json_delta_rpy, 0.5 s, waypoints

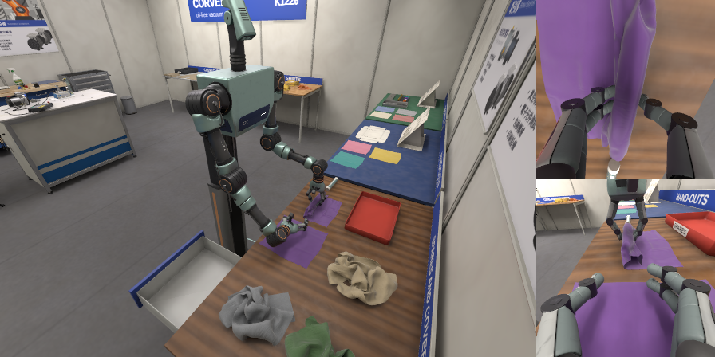R 364 15 850, 0 95 -31, 100 0 0, 60, tips 0 -39 146, 12 37 146, -12 37 146. L 374 218 836, 0 0 -100, -100 -7 0, 26, tips 0 24 146, 12 -18 148, -12 -20 147. Base. Camera 744 -845 1716, -46 70 -55, 84 54 -2

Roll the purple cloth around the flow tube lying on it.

{"right": {"position": {"x": 0.3, "y": 0.0, "z": -0.1}, "grip": 0.48, "thumb": {"thumb_x": 0.0, "thumb_y": -0.3, "thumb_z": 0.0}, "index": {"index_x": 0.0, "index_y": 1.0, "index_z": -0.1}, "middle": {"middle_x": 0.0, "middle_y": -0.3, "middle_z": -0.1}}, "left": {"position": {"x": -3.9, "y": 0.4, "z": -2.2}, "rotation": {"roll": 0.1, "pitch": -0.6, "yaw": 0.0}, "grip": 0.09, "thumb": {"thumb_x": 0.0, "thumb_y": -15.9, "thumb_z": -5.4}, "index": {"index_x": 0.0, "index_y": 13.5, "index_z": -5.0}, "middle": {"middle_x": 0.0, "middle_y": 12.7, "middle_z": -3.9}}, "base": {"forward": 0.2, "left": 0.1, "turn_left": 0.0}}
